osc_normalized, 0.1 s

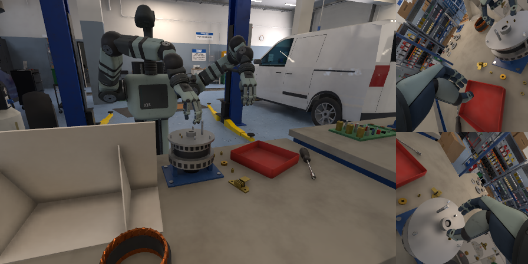R 559 77 207, 0 1 -100, 97 26 1, 48, tips 13 9 105, 20 70 106, 5 70 105, -8 34 55. L 505 310 241, 0 -2 -100, -97 26 -1, 21, tips 13 -23 104, 18 -57 105, 4 -56 105, -11 -56 102. Base. Camera 1184 -107 384, -90 30 -33, 31 95 1

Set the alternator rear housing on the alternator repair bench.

[0.001, -0.002, -0.026, 0.000, 0.000, 0.000, -0.21, 0.000, 0.000, 0.000, 0.000, 0.000, 0.000, 0.000, 0.000, 0.000, 0.000, 0.000, 0.000, 0.000, 0.000, 0.000, 0.000, 0.000, 0.000, 0.48, 0.000, 0.000, 0.000, 0.000, 0.000, 0.000, 0.000, 0.000, 0.000, 0.000, 0.000, 0.000, 0.000, 0.000, 0.000]
